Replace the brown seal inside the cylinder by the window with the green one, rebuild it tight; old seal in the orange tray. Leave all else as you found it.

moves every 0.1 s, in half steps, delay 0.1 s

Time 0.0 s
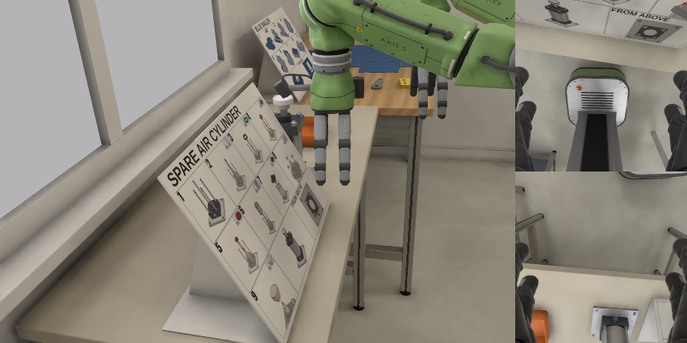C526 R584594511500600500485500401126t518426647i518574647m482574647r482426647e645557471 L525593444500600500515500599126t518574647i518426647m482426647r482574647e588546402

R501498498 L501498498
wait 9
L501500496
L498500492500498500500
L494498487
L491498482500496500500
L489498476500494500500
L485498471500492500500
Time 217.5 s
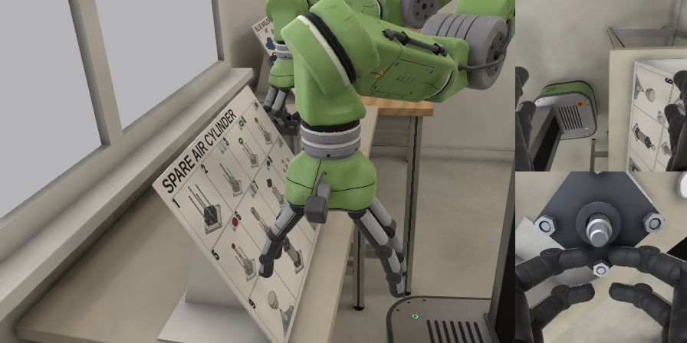C526 R512601505501600500587499549013t518485630i518514631m482514631r482486630e579548540 L515593370500600500405500532126t518574647i518426647m482426647r482574647e567547425

R539496468t500499500e521498492 Le499502498
R538496493
R511498530
R483502551
R464502541
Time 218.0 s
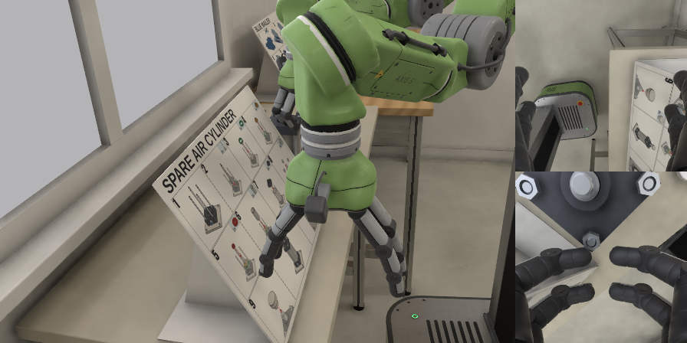C526 R517600501500600500587500549014t518484631i518515631m482514631r482486630e583548540 L515593369500600500405500532126t518574647i518426647m482426647r482574647e567547425

R468504511t500504499
R492498473
R522498452
R539496468
R538496493
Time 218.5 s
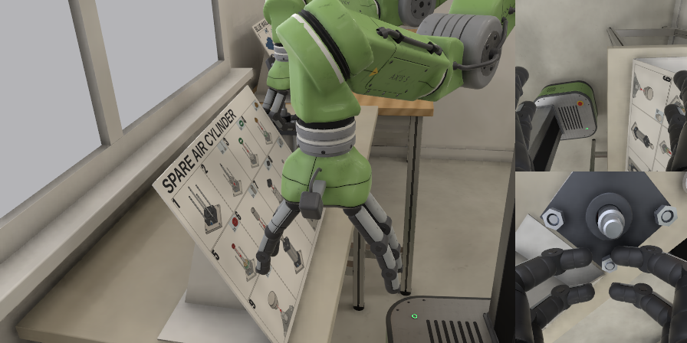C526 R512601502501600500587499548016t518486630i518518632m482514631r482486630e579547539 L514593371500600500405500532126t518574647i518426647m482426647r482574647e567547425

R511500532
R483500551
R465502539
R471504508
R494498473
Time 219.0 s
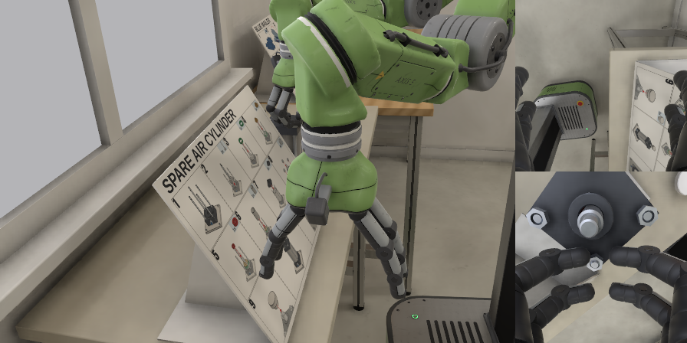C526 R513601505500600500587499549013t518485631i518514631m482514631r482486630e581548541 L515593370500600500405500532126t518574647i518426647m482426647r482574647e567547425

R522498454
R537498469
R536498496
R509500533
R481498551
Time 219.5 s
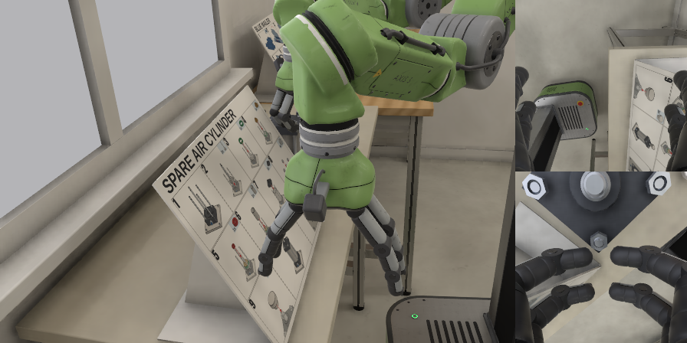C526 R517601500500600501587500549013t518486631i518515631m482514631r482486630e582548539 L515593370500600500405500532126t518574647i518426647m482426647r482574647e567547425

R464502541
R470504511
R494498473
R522496452
R539498468
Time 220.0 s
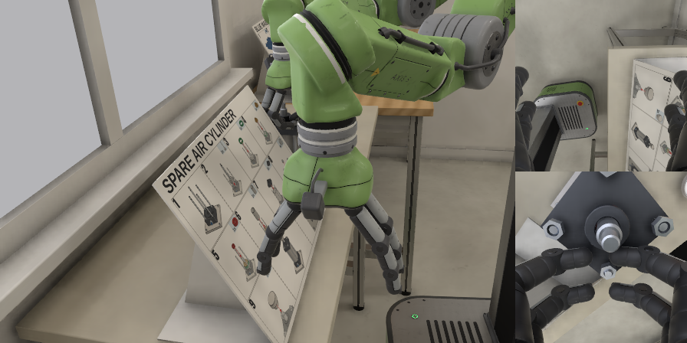C526 R511601504501600500587499549012t518486631i518514631m482514631r482486630e579547540 L514593371500600500405500532126t518574647i518426647m482426647r482574647e567547425

R536496494
R511500532
R484500552
R469502546
R477504523
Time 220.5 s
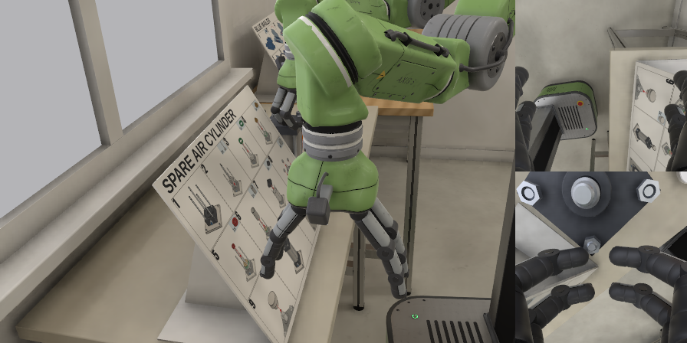C526 R515600503500600500587500549016t518482632i518515631m482514631r482486630e582549541 L515593369500600501405500532126t518574647i518426647m482426647r482574647e567547425

R489500505
hold
hold
hold
hold
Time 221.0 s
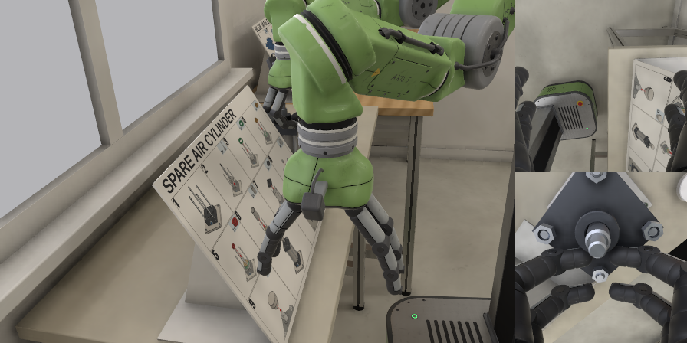C526 R512601506500600500587499549012t518486631i518514631m482514631r482486630e580548541 L514593370500600500405500532126t518574647i518426647m482426647r482574647e567547425

R501498502
R502498499
R503498497
hold
hold
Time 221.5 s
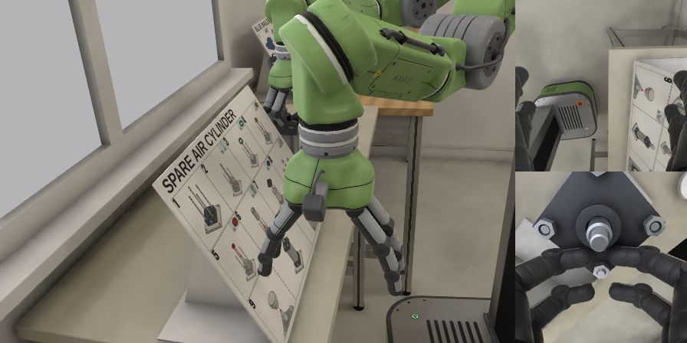C526 R512601505500600500587499549012t518486631i518514631m482514631r482486630e580548541 L514593370500600500405500532126t518574647i518426647m482426647r482574647e567547425

hold
R495498497
R491498490
R506498469
R525500457
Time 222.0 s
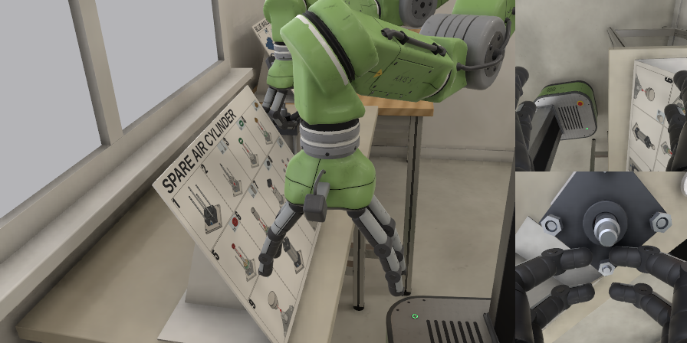C526 R511601504500600500587500549012t518486631i518514631m482514631r482486630e579547540 L515593370500600500405500532126t518574647i518426647m482426647r482574647e567547425

R542500465
R542500486
R513500525i500497499
R485500548i500499500
R467500537
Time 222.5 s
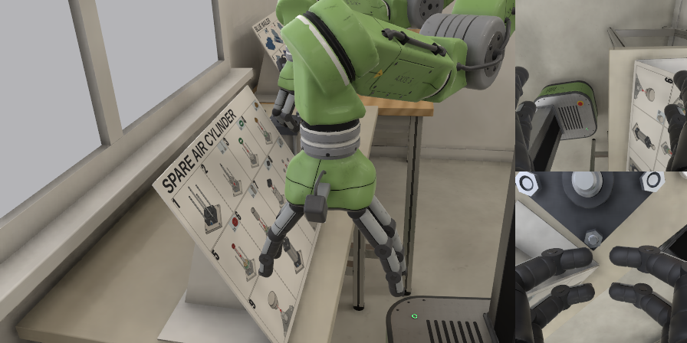C526 R516601501500600500587500549015t518484632i518514631m482514631r482486630e582549540 L515593369500600501405500532126t518574647i518426647m482426647r482574647e567547425

R470502511
R492500473
R522498452
R541498461
R544498481
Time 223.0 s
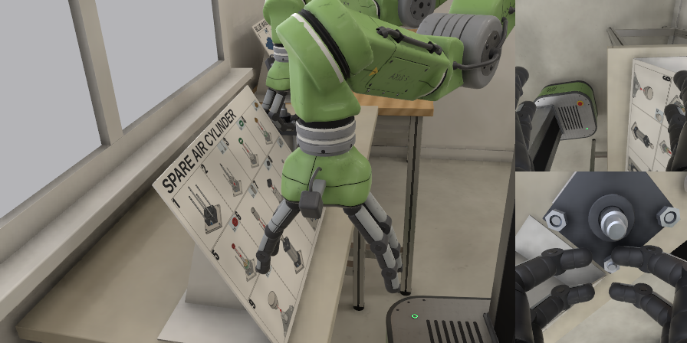C526 R512601502500600501588500548017t518486631i518519632m482514631r482486630e579547539 L514593371500600500405500532126t518574647i518426647m482426647r482574647e566547425

R512498526i500497499
R481500551
R467500538
R469504515
R495500474
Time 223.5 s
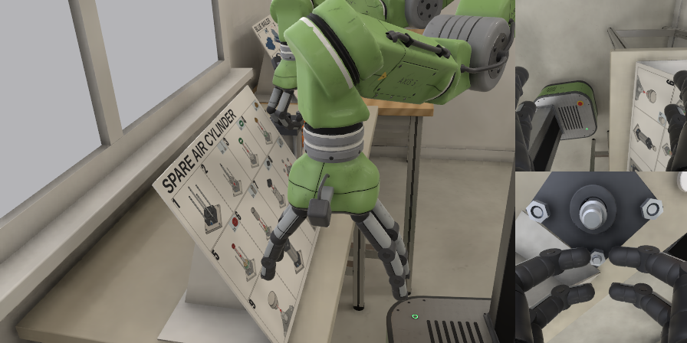C526 R514601504500600500587500549013t518485631i518514631m482514631r482486630e581548541 L515593369500600501405500532126t518574647i518426647m482426647r482574647e567547425

R524498452
R541496461
R543498482
R511498524
R481500551
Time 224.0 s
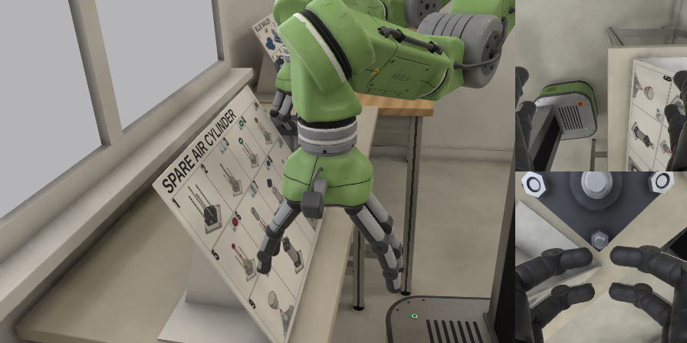C526 R517601499500600500587500549013t518486631i518515631m482514631r482486630e582549539 L515593370500600500405500532126t518574647i518426647m482426647r482574647e567547425

R465500539
R467502516
R495498474
R526498451
R541498461
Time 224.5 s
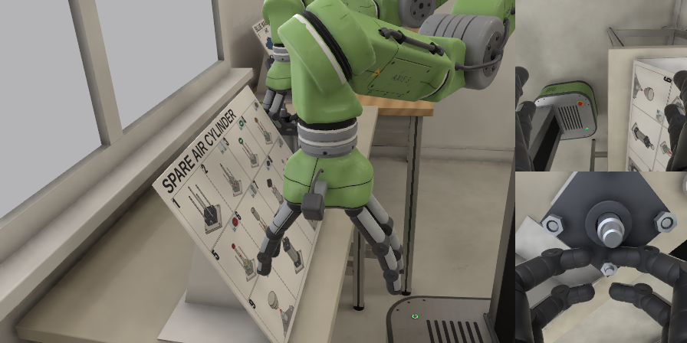C526 R511602503500600500587499548013t518486631i518515631m482514631r482486630e579548539 L514593371500600500405500532126t518574647i518426647m482426647r482574647e567547425

R545498477
R511498524
R483500551
R473500543
R480502524
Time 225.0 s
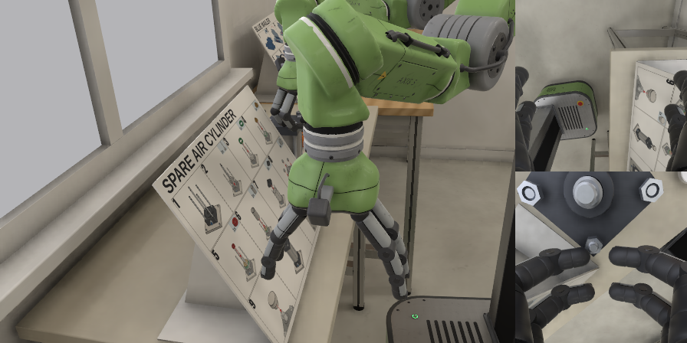C526 R515601502500600500587500549015t518483632i518514631m482514631r482486630e582549540 L515594369500600501405500532126t518574647i518426647m482426647r482574647e567547425

R489498505
R499498498
hold
hold
hold
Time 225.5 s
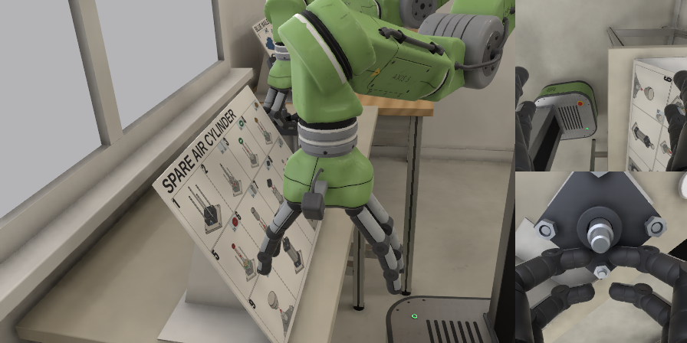C526 R512601505500600500587500549012t518486631i518514631m482514631r482486630e580548541 L514593370500600500405500532126t518574647i518426647m482426647r482574647e567547425

hold
R500500508
hold
hold
hold
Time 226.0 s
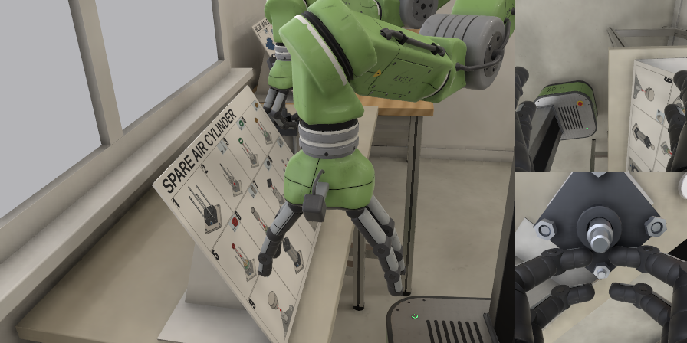C526 R512602506500600500587500549012t518486631i518514631m482514631r482486630e580548541 L514593370500600500405500532126t518574647i518426647m482426647r482574647e567547425

hold
R502474501
R501452504500502500500
R499450502500512500500
R496468501500524500500
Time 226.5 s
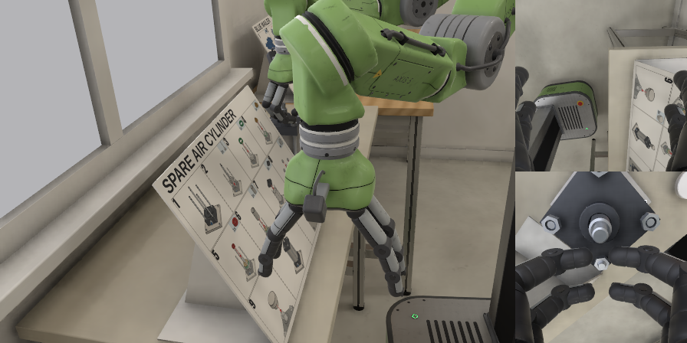C526 R512597505500600500588500548012t518486631i518514631m482514631r482486630e580547541 L515593370500600500405500532126t518574647i518426647m482426647r482574647e567547425

R488484501500542500500
R482492501500556500500
R478498504500570500500
R476498505500578500500
R475500507500580500500
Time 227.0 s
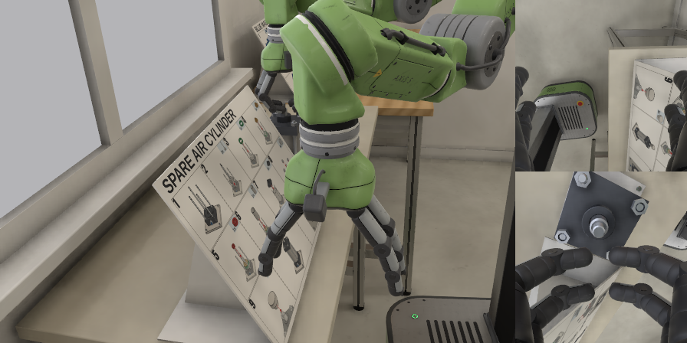C526 R508593505500600500600500510012t518486631i518514631m482514631r482486630e576545539 L515593370500600500405500532126t518574647i518426647m482426647r482574647e567547425

R476498509501582502500
R478498510501582502500
R479498512501580502500
R479498514500576500500
R483500513500568500500
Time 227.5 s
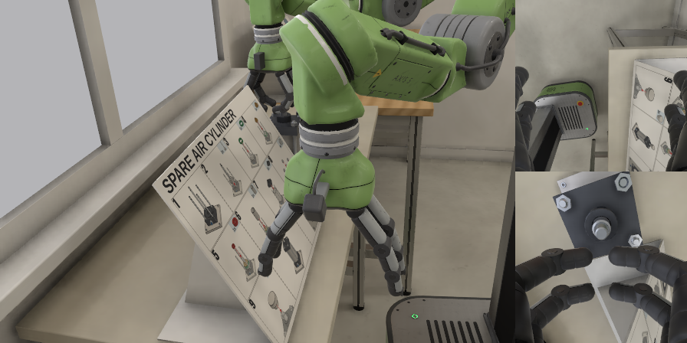C526 R501593507500600501581500441012t518486631i518514631m482514631r482486630e570546539 L515593370500600500405500532126t518574647i518426647m482426647r482574647e567547425

R489504512500554500500
R492512509501538502500
R497528505499520502500
R501542504498508501500
R498532509
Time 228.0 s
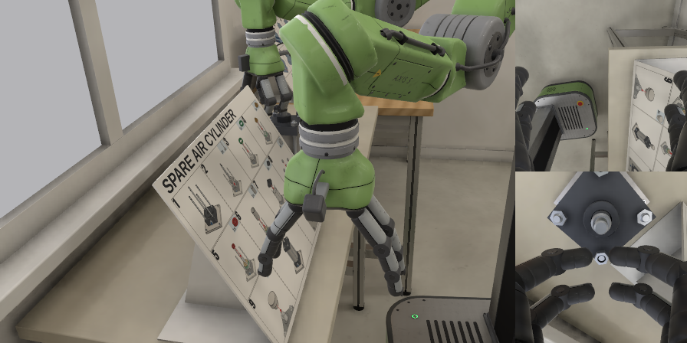C526 R498596509500600500549500413012t518486631i518514631m482514631r482486630e568548539 L514593370500600500405500532126t518574647i518426647m482426647r482574647e567547425

R489512512
R470500498501500502500
R459498480
R466494468i500500501
R491500469i500496499
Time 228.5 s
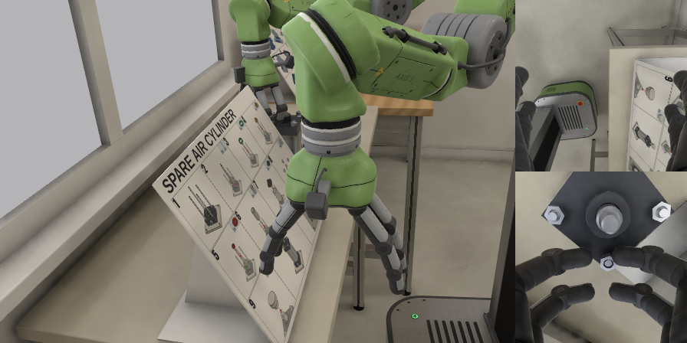C526 R494600509500600500548500413016t518486631i518518632m482514631r482486630e564547538 L515593370500600500405500532126t518574647i518426647m482426647r482574647e567547425

R531502491
R552498521
R540498537
R512498534
R472496510
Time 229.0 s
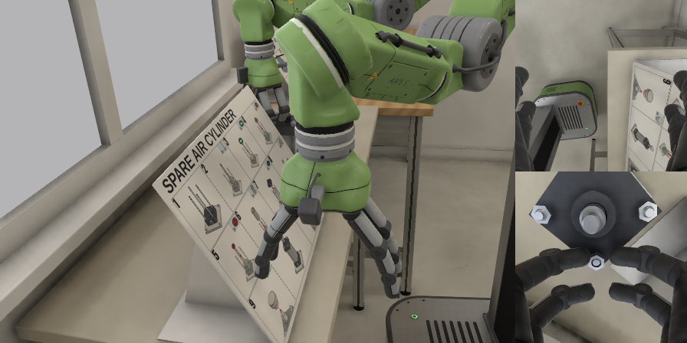C526 R497600509500600500548500413013t518485631i518514631m482514631r482486630e568550539 L514593370500600500405500532126t518574647i518426647m482426647r482574647e567547425

R451500483
R465502466
R493500469i500495498
R534500495
R554496522
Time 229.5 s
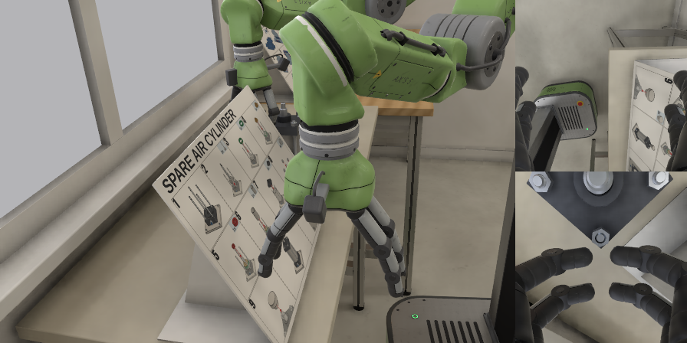C526 R491601505501600501548500412013t518486631i518515631m482514631r482486630e562545536 L514594370500600500405500532126t518574647i518426647m482426647r482574647e567547425

R540496538
R511500532
R471498508
R451502481
R465500466
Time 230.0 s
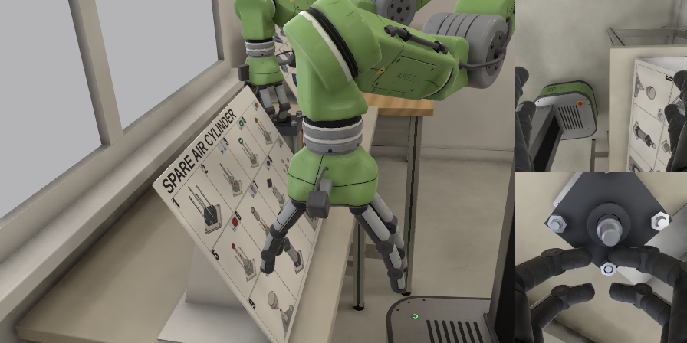C526 R496600510500600500548500412012t518486631i518514631m482514631r482486630e566548539 L515593371500600500405500532126t518574647i518426647m482426647r482574647e567547425

R491500469
R534500495
R556496521
R548496524
hold
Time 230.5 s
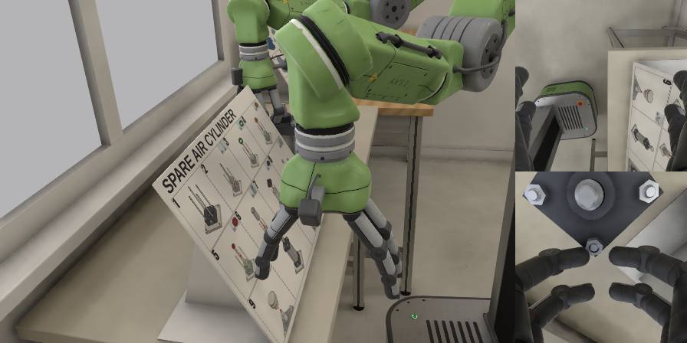C526 R495600507500600501549501413015t518483632i518514631m482514631r482486630e567548538 L514594370500600500405500532126t518574647i518426647m482426647r482574647e567547425

R506498500
hold
R496500501
R492500517
R487498527
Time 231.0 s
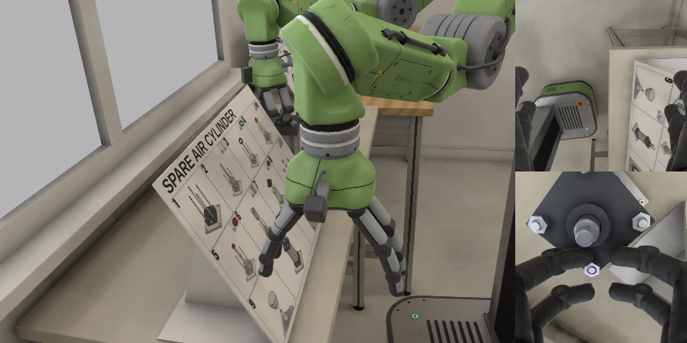C526 R498600507500600501548500413012t518486631i518514631m482514631r482486630e568550538 L514593370500600500405500532126t518574647i518426647m482426647r482574647e567547425

R470498511
R458498485
R468496469i500498499
R496498470i500495498
R531500493
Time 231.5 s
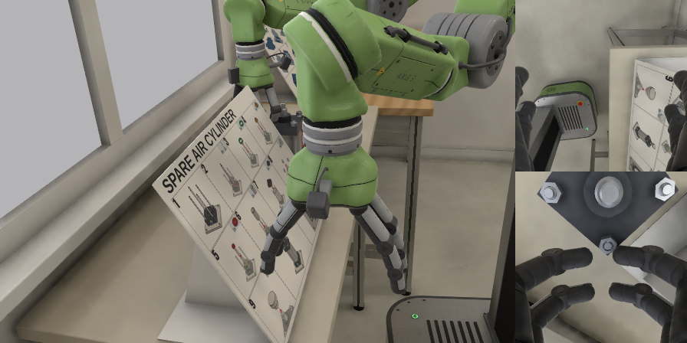C526 R492600507500600501548500413014t518486631i518516631m482514631r482486630e562545537 L515593370500600500405500532126t518574647i518426647m482426647r482574647e567547425

R552498521
R539498535
R509500533
R469498509
R451500483
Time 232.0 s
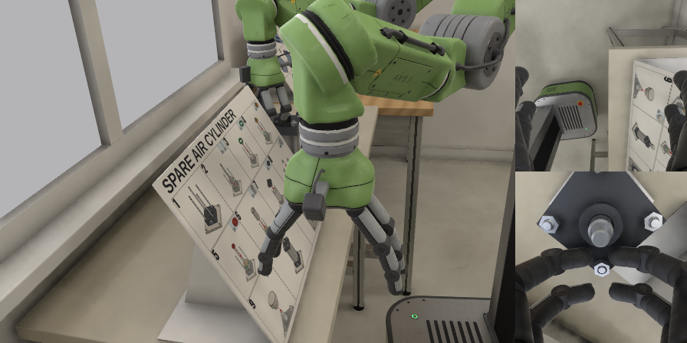C526 R497600511500600500548500413012t518486631i518514630m482514631r482486630e566549539 L515593370500600500405500532126t518574647i518426647m482426647r482574647e567547425

R465498466i500499500
R493498469
R534502495
R554498522
R540496538
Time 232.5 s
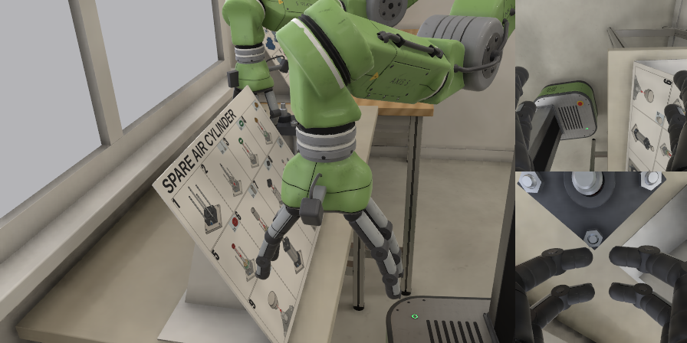C526 R493601505500600501549501413012t518486631i518514631m482514631r482486630e564547536 L514594370500600500405500532126t518574647i518426647m482426647r482574647e567547425

R514498535
R471498508
R451502481
R465500466
R487500468
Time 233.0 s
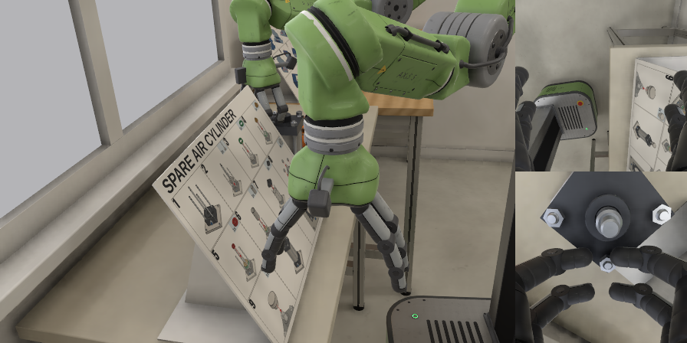C526 R495601509501600500549500413016t518486631i518518631m482514631r482486630e564547538 L516592371500600500405500532126t518574647i518426647m482426647r482574647e567547425

R529504494
R552498523
R540494538
R514498534
R471496508
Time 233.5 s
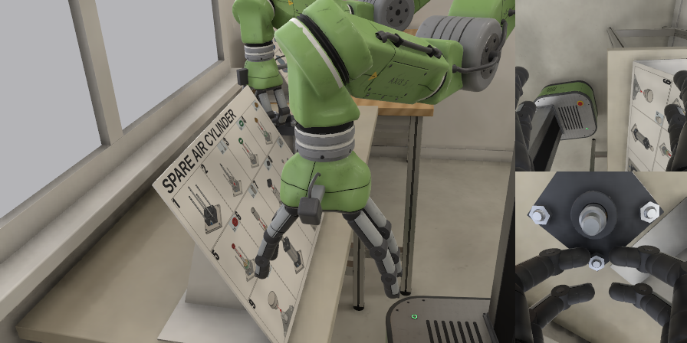C526 R497601509500600500549500413013t518485631i518514631m482514631r482486630e568550539 L514593370500600500405500532126t518574647i518426647m482426647r482574647e567547425

R451500481
R465500466
R494500471
R534502495
R554496522
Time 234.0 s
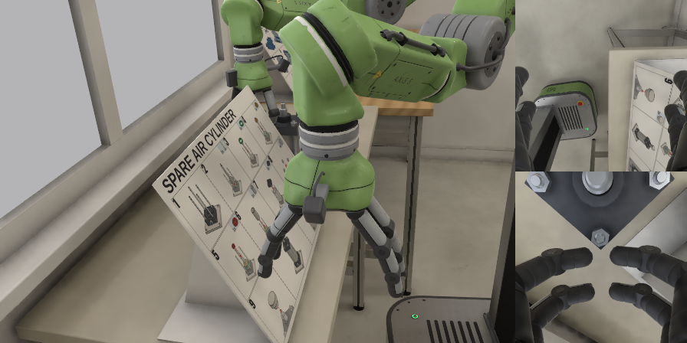C526 R491601505501600501548500413013t518486631i518515631m482514631r482486630e562545536 L514594370500600500405500532126t518574647i518426647m482426647r482574647e567547425

R540496537
R512500534
R469498509
R451502481
R465500466
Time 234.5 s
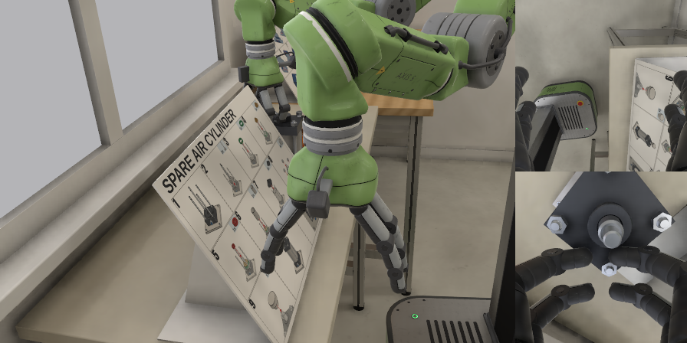C526 R496601511500600500548500412013t518486631i518515631m482514631r482486630e566549539 L515593371500600500405500532126t518574647i518426647m482426647r482574647e567547425

R496498470
R536500496
R554496522
R544498531
R524500524
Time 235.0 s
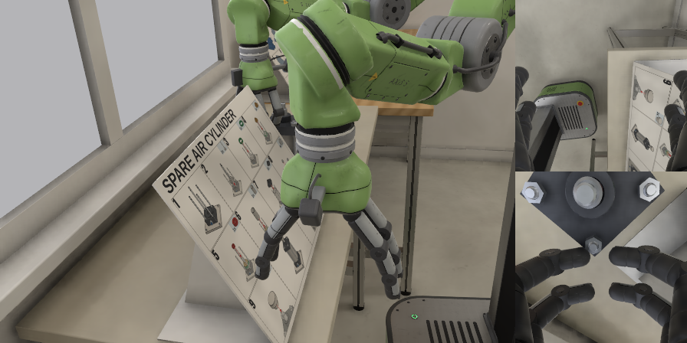C526 R495601506500600501549501413015t518483632i518514631m482514631r482486630e567549538 L514594370500600500405500532126t518574647i518426647m482426647r482574647e567547425

R504498513
hold
hold
R498500501
R501498504
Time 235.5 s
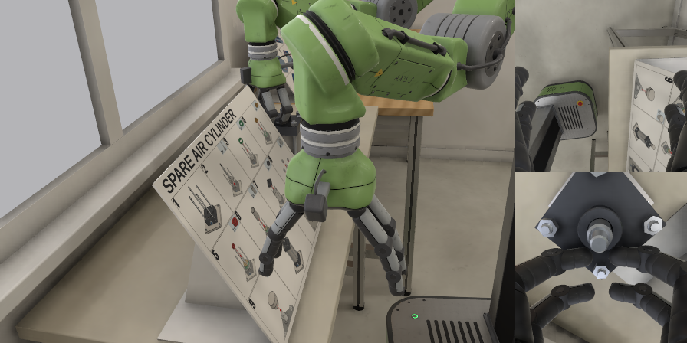C526 R498601509500600500548500413012t518486631i518514631m482514631r482486630e568550539 L515593370500600500405500532126t518574647i518426647m482426647r482574647e567547425

R501496510
R493498512
R472498498
R454500478
R463496467
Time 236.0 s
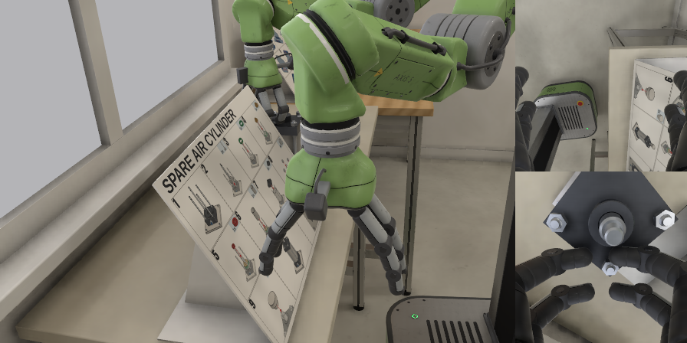C526 R496602510501600500548500412013t518486631i518515630m482514631r482486630e566549539 L515593370500600500405500532126t518574647i518426647m482426647r482574647e567547425

R489500470
R532502495
R554496522
R544496537
R513498532
